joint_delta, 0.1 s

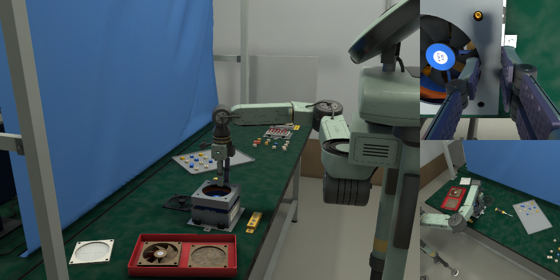R joints 83 104 -88 103 -76 89 21, 652 -252 121, 0 0 -100, -2 -100 0, 22. Torso joints 604. Base. Camera 240 1002 712, 32 -89 -31, -94 -34 -2

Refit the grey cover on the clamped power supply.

R500496497502498496501494 B500500500
